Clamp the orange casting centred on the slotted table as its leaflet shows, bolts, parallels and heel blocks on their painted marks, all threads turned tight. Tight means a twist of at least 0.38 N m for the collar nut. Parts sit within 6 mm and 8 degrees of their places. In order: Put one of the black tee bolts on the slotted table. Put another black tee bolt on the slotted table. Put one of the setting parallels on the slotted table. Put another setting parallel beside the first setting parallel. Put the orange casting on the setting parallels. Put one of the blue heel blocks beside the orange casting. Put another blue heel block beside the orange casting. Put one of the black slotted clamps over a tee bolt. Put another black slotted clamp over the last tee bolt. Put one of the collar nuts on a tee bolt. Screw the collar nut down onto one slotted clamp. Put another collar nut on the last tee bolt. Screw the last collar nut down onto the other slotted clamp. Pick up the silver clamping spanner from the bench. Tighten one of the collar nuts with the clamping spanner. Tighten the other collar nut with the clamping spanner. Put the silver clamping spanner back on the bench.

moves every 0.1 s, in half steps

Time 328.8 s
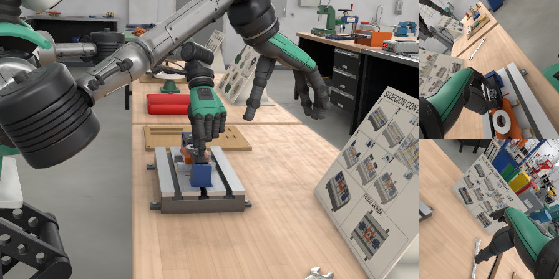C516 R531545452500600500592500540096t515488623i521606624m504606625r487607622l472604602e456535390 L496584524499600501466499594017t515476624i515430625m507457570r490459562l479460556e430537605

L498496496498404498500m500500502r500500502l500500502
L498496496498408500500i500501500m500499502r500500502l500500502e487450506
L500498498498408500500r500500502e501480496
L500500498500406500500
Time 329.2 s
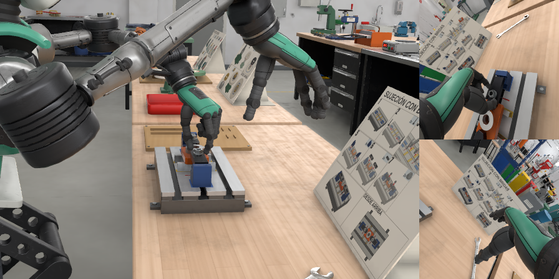C516 R531545452500600500592500540096t515488623i521606624m504606625r487607622l472604602e456534389 L496584524499600500416499555017t515476624i515430625m506457573r490459565l479460559e427528607

L500500500500398500500m500500501r500500501
L502498500500392500500
L500500498502388502500e552478431
L500500498502388502500l500501501
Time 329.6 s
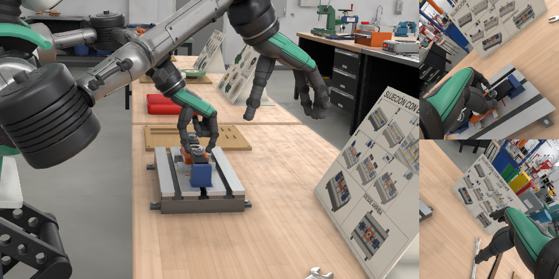C516 R531545452500600500592500540096t515488623i521606624m504606625r487607622l472604602e456535390 L496584524499600499401499486017t515476624i515430625m506457574r490459566l479460559e434525599

L500498498502388502500e553478407
L500500500502392502500
L500500500502400502500e538498417
L498502500502414502500e532522432
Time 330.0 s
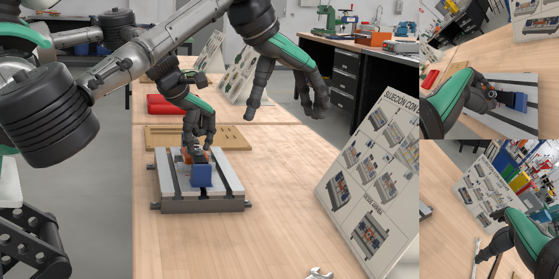C516 R531545452500600500592500540096t515488623i521606624m504606625r487607622l472604602e456534390 L496584524500600499430500428017t515476624i515430625m506457574r490460566l478461560e443523582

L498500500502434502500
L498500500500456504500
L498500500500476502500
L498500500500488502500
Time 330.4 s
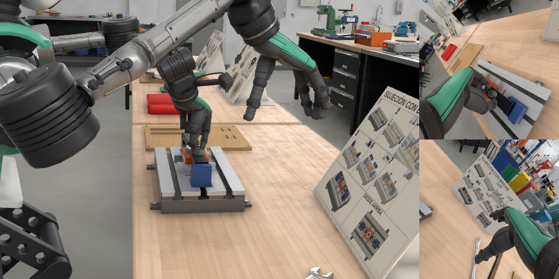C516 R532545452500600500592500540096t515488623i521606624m504606625r487607622l472604602e456534390 L496584524500600500466500406017t515476624i515430625m506457574r490460566l478461560e446527574

hold
hold
L500500500500488500500t500499500
L498502498500478500500t500495500i500504500
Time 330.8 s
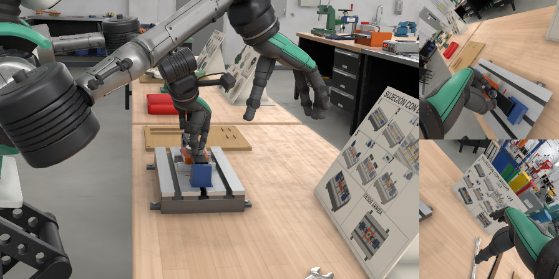C516 R531545452500600500592500540096t515488623i521606624m504606625r487607622l472604602e456534389 L496584524499600500470500404017t515475624i515430625m506457574r490460566l478461560e447527573

hold
L500502498500496500500t500496500i500504500
L500500502500504500500t500496500i500504500
L500500502500508500500i500504500
